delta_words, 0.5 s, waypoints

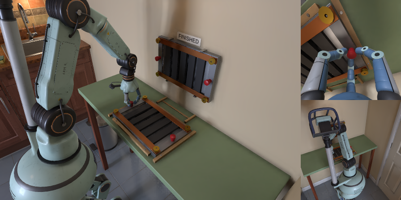R -116 627 831, 0 100 0, 34 0 94, 24, tips 0 -18 146, 18 11 146, -17 10 146. Base. Camera 677, -1 59 80, 100 2 0

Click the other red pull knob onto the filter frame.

R right 0 open 36t500480500i514508500m484509500 B500500500
